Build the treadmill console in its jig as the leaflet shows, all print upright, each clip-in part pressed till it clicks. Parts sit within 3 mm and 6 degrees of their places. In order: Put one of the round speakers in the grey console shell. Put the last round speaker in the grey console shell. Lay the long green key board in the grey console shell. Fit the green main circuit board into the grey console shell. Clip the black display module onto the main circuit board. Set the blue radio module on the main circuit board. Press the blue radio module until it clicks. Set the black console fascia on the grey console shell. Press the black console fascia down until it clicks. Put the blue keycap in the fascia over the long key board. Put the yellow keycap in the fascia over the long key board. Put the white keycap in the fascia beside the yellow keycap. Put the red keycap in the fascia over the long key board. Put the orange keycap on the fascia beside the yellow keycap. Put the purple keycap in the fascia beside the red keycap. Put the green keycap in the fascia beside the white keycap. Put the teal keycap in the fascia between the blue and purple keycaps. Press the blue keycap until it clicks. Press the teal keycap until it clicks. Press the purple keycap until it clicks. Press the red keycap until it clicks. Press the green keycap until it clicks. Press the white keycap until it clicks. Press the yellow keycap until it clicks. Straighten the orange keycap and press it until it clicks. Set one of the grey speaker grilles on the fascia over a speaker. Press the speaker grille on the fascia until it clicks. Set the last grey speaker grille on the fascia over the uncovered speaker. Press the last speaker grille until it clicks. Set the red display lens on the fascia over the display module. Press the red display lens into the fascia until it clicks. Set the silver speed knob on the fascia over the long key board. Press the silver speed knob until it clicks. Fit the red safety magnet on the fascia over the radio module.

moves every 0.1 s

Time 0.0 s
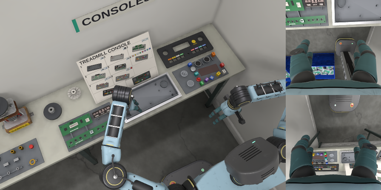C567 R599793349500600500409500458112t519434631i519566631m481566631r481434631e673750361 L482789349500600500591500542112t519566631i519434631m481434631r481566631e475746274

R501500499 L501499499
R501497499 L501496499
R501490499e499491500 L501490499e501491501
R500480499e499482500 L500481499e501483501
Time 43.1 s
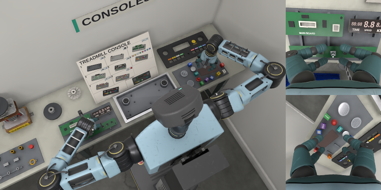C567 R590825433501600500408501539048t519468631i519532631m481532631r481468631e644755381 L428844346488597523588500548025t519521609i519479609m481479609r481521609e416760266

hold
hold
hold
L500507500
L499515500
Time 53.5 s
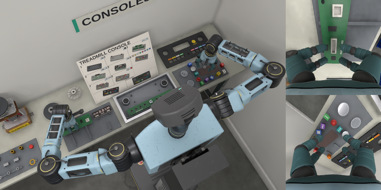C567 R590825434501600500408501539048t519468631i519532631m481532631r481468631e644755381 L404848352500600499546500411026t519521609i519479609m481479609r481521609e412766281

hold
hold
L501500499
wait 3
L501507500
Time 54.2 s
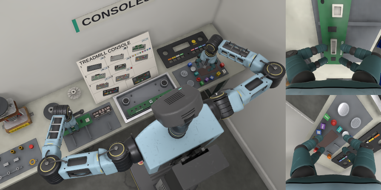C567 R590825433501600500408501539048t519468631i519532631m481532631r481468631e644755381 L404849352500600500546500411026t519521609i519479609m481479609r481521609e412766281

L503514501501500499500
L503519501
L502517500
L500511499
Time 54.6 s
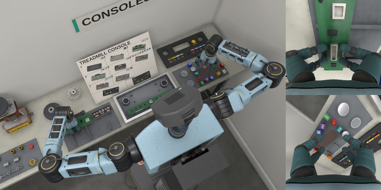C567 R590825434501600500408501539048t519468631i519532631m481532631r481468631e644755381 L405855352501600500546500411026t519521609i519479609m481479609r481521609e412768282

Lt500495500i500505500m500505500r500495500
Lm500504501
Lt500495500m500504501
Lt500497500i500505500m500504501r500495500
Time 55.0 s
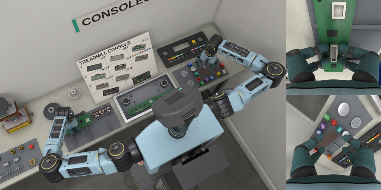C567 R590825433501600500408501539048t519468631i519532631m481532631r481468631e644755381 L405856352500600500546500411016t519516609i519484609m481483608r481517609e412768283

Lt500501500i500505500m500504501r500501500
Lm500504501
Lt500502500i500499500m500502501
Lt500491495i500510493m500509494r500488493
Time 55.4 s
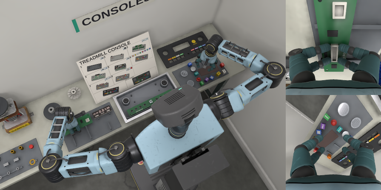C567 R590825433501600500408501539048t519468631i519532631m481532631r481468631e644755381 L405856352500600500546500411015t519517609i519487609m481487609r481518609e412768283

Lt500484488i500518483m500517484r500478482
Lt500481483i500524474m500522475r500473473
L501498499t500486489i500520481m500519481r500479480
L500489500t500486489i500520480m500519480r500479480
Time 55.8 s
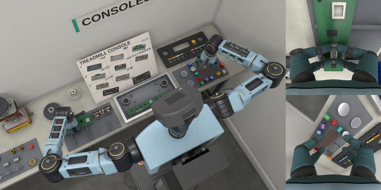C567 R590825433501600500408501539048t519468631i519532631m481532631r481468631e644755382 L405855352500600500546500411006t519512606i519490606m481490606r481512606e412768283

L501475500t500486488m500520479
L507462503i500521478m500520478r500478479
L518457508r500478478
L537466519e498496511
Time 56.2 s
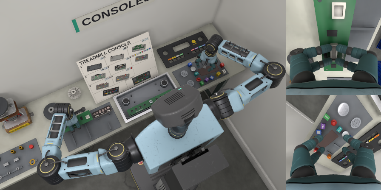C567 R590825433501600500408501539048t519468631i519532631m481532631r481468631e644755381 L407845353500600501546501411006t519512607i519490607m481490607r481512607e412765280

L554480528e496500525
L567491535e497508539
L572495537e499511547
L574495537
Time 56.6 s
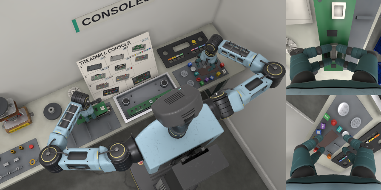C567 R590825434501600500408501539048t519468631i519532631m481532631r481468631e644755381 L431839366500600500546500411006t519512607i519490607m481490607r481512607e411767291

L574496537500500500500
L574496537
L574496537
L573496537
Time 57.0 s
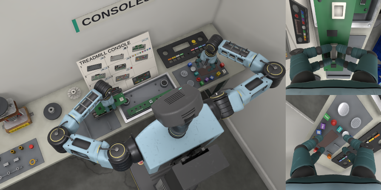C567 R590825434501600500408501539048t519468631i519532631m481532631r481468631e644755381 L457838379499600499546500411006t519512607i519490607m481490607r481512607e415772312

L573496537
L573496537m500521477
L573497536
L569497535
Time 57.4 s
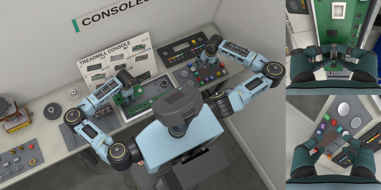C567 R590825434501600500408501539048t519468631i519532631m481532631r481468631e644755381 L482837392499600499547500411006t519512607i519490607m481490607r481512607e428776334

L564499532
L552508526
L539519520
L523529511
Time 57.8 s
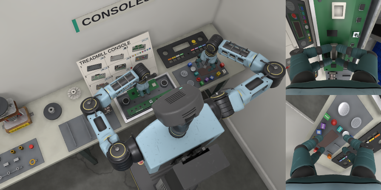C567 R590825434501600500408501539048t519468631i519532631m481532631r481468631e644755381 L500840401499600499547499411006t519512607i519490607m481490607r481512607e444778348

L510533505
L502530501
L498523500
L498513499
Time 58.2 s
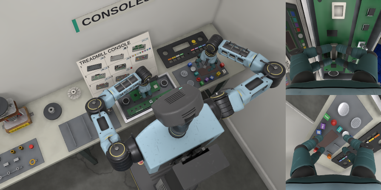C567 R590825434501600500408501539048t519468631i519532631m481532631r481468631e644755381 L502850402500600499547500411006t519512607i519490607m481490607r481512607e449782349

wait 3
Lm500520476
hold
hold
L501500499
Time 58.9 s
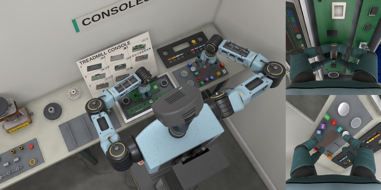C567 R590825434501600500408501539048t519468631i519532631m481532631r481468631e644755381 L502851402500600500546500411006t519512607i519490607m481490607r481512607e448783348

L502501499
L502502500
L502502500
L502502500
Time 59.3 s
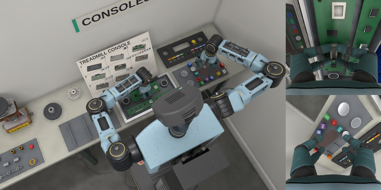C567 R590825434501600500408501539048t519468631i519532631m481532631r481468631e644755381 L503852402500600500546500411006t519512607i519490607m481490607r481512607e449783349

L502502499
L502504499
L501507499
L500510499
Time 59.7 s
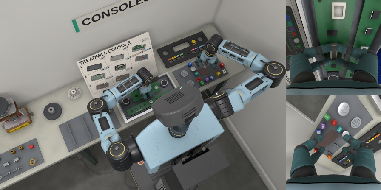C567 R590825434501600500408501539048t519468631i519532631m481532631r481468631e644755381 L503854403500600500546500411006t519512607i519490607m481490607r481512607e450784349

L499510499
hold
L499505499t500485487i500520481m500519478r500477475
hold
hold
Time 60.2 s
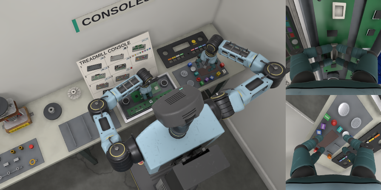C567 R590825433501600500408501539048t519468631i519532631m481532631r481468631e644755382 L503855403500600500546500411006t519513608i519491606m481491606r481513608e451784349

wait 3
L499501499
L499496499
L499492499
L499489498
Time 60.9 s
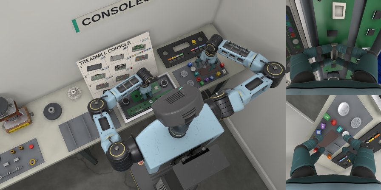C567 R590825434501600500408501539048t519468631i519532631m481532631r481468631e644755382 L503854403500600500546500411006t519513608i519491606m481491606r481513608e450784349

hold
L500495498t500485486i500519482m500519479r500477474
L500498499
hold
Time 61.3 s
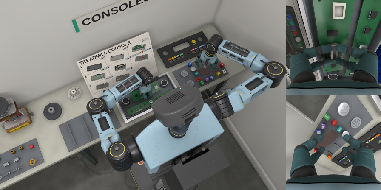C567 R590825434501600500408501539048t519468631i519532631m481532631r481468631e644755381 L503852403500600500546500411006t519513608i519491606m481490606r481513608e450783349

hold
hold
hold
L500499499497500498500
L500500499493501496500
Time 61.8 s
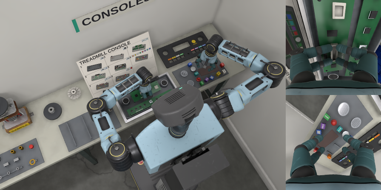C567 R590825434501600500408501539048t519468631i519532631m481532631r481468631e644755381 L503852403501600498546498411006t519513608i519491606m481490606r481513608e450783349

L500500500490501494500i500519483r500477473
L499501500489500494500
L499504499492500496500
L499507499
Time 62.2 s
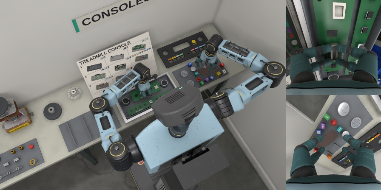C567 R590825434501600500408501539048t519468631i519532631m481532631r481468631e644755381 L503853403507599486545485412006t519513608i519491606m481490606r481513608e453784350

L500510498
L500510498
Li500519485m500519481r500477472
Lt500484484i500518487m500518483r500477470
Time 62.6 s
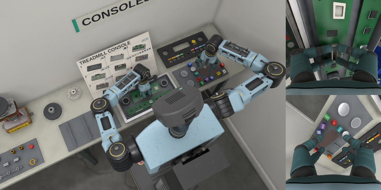C567 R590825433501600500408501539048t519468631i519532631m481532631r481468631e644755381 L503855402507599486545484412006t519513608i519491604m481491604r481513608e454785350

L499504499
hold
Li500517489m500518485
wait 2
L499500499
L499496499t500484483r500477469
L499492499
